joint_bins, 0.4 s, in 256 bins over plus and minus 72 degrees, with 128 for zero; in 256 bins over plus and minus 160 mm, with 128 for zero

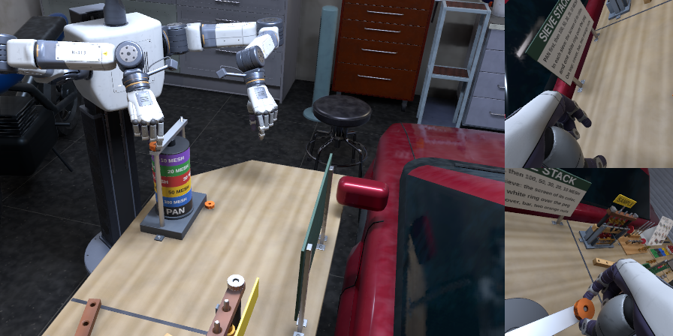R joints 126 45 -114 105 78 -75 77, 590 -215 295, 2 0 -100, 96 -28 2, 11, tips 8 28 123, 16 64 125, 7 45 63, -11 43 56, -22 42 51. L joints 99 48 -93 108 72 -63 45, 582 153 202, -1 0 -100, -94 34 0, 27, tips 15 -18 124, 15 -76 126, 6 -43 74, -10 -40 66, -21 -39 60. Torso joints 684. Base. Camera 1562 -798 917, -61 59 -53, 68 73 3

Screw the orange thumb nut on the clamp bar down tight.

126 132 130 128 130 135 112 69 123 106 132 127 149 132 128 128 131 129 126 130 128 127 129 120 119 127 124 126 137 119 86 128 128 128 128 128 128 128 128 128 128 128 128 128 128 128 128 128 128 128
